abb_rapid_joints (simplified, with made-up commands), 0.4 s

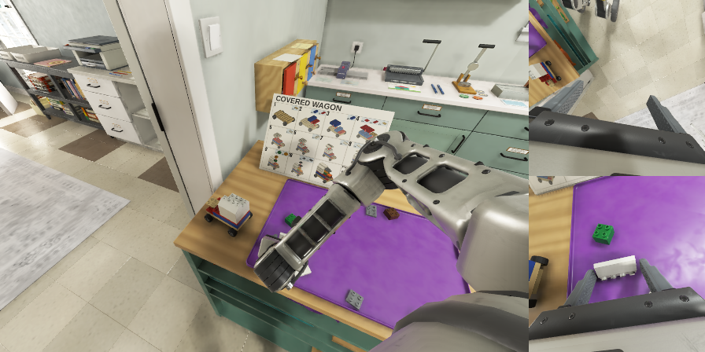R joints 70 30 -126 114 -154 98 150, 368 -223 24, 50 -50 -71, -70 -71 0, 76. L joints 132 63 -102 109 -63 108 -132, 359 291 422, 0 0 -100, 0 100 0, 110. Torso joints 459. Base. Head -24 42. Camera 116 -34 558, 68 -30 -67, -41 -91 0
T_ROB_R: MoveAbsJ [70.0,30.4,-126.0,114.2,-153.6,98.0,150.5], v10, fine, tool0;
T_ROB_R: g_MoveTo 75.6;
T_ROB_L: MoveAbsJ [132.3,63.3,-101.9,108.8,-63.3,108.4,-132.1], v10, fine, tool0;
T_ROB_L: g_MoveTo 110.0;
Set_torso [458.6];
Set_base [0.0,0.0,0.0];
Set_head [-23.9,42.1];

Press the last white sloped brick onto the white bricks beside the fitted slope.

T_ROB_R: MoveAbsJ [69.7,30.3,-126.2,113.9,-154.1,98.1,150.8], v10, fine, tool0;
T_ROB_R: g_MoveTo 35.6;
Set_base [0.1,0.0,0.0];
